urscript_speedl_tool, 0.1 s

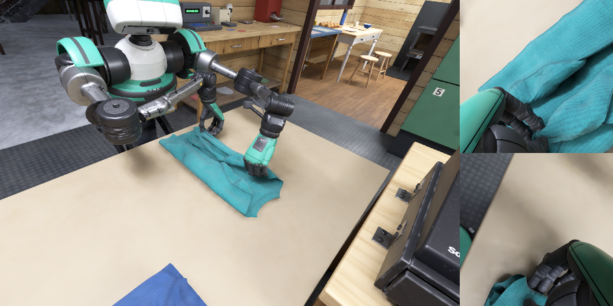R -55 509 806, -36 91 -22, 79 42 46, 15, tips 16 35 122, 21 63 124, 4 67 125, -13 64 122, -28 66 109. L 132 491 571, 24 94 24, 63 -34 70, 0, tips 18 -45 122, 23 -58 127, 3 -52 124, -13 -49 122, -28 -51 109. Base. Camera 1331, 6 61 79, 100 -9 0

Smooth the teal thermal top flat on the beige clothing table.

speedl(in_tool([0.004, -0.007, -0.001, 0.00, 0.00, 0.00]), a=5) # right
rq_move(255) # right
set_thumb([0.009, 0.071, -0.041]) # right
set_index([-0.004, -0.041, -0.020]) # right
set_middle([0.000, -0.021, -0.011]) # right
set_ring([0.000, 0.000, 0.000]) # right
set_little([0.000, 0.000, 0.000]) # right
speedl(in_tool([0.000, 0.000, 0.000, 0.00, 0.00, 0.00]), a=5) # left
rq_move(255) # left
set_thumb([0.000, 0.000, 0.000]) # left
set_index([0.000, 0.000, 0.000]) # left
set_middle([0.000, 0.000, 0.000]) # left
set_ring([0.000, 0.000, 0.000]) # left
set_little([0.000, 0.000, 0.000]) # left
set_base([0.000, 0.000, 0.00])
